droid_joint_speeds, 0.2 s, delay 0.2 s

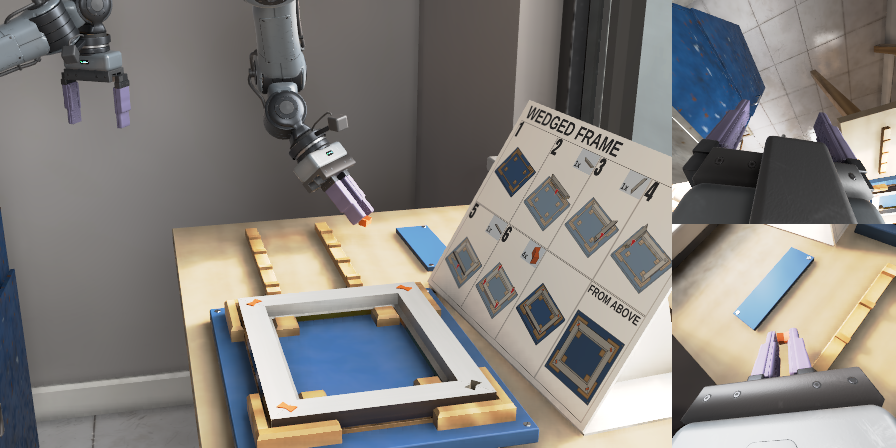R joints 73 43 -118 70 -80 -31 50, 429 -546 825, -12 -68 -72, -98 20 -2, 17. L joints 21 -11 -34 92 7 -115 29, 463 -27 940, 0 0 -100, 0 -100 0, 94. Torso joints 479. Base. Camera -916 -1002 1317, 88 33 -34, 34 -94 -1

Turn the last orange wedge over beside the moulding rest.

[-0.12, -0.10, -0.01, -0.20, 0.13, 0.02, -0.08, 1.00, 0.00, 0.00, 0.00, 0.00, 0.00, 0.00, 0.00, 0.00, 0.000, 0.000, 0.000, 0.00]
